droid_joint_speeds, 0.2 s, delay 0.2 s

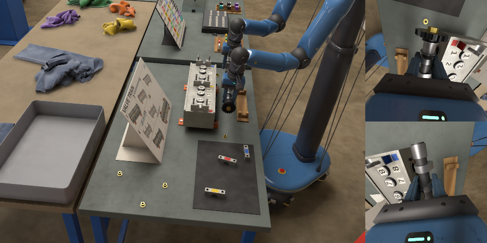R joints -33 19 89 -4 -104 -46, 494 34 157, 9 -2 -100, -97 21 -9, 31. L joints 14 19 89 3 -103 -115, 557 325 156, 9 -2 -100, 97 -21 9, 31. Torso joints 806. Base. Camera 952 1562 1057, -12 -77 -63, -99 12 4

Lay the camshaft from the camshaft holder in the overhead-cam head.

[0.21, 0.47, -0.48, 0.13, -0.10, -0.16, 0.76, -0.11, 0.59, -0.68, -0.07, -0.07, 0.08, 0.76, 0.000, 0.000, 0.000, 0.00]
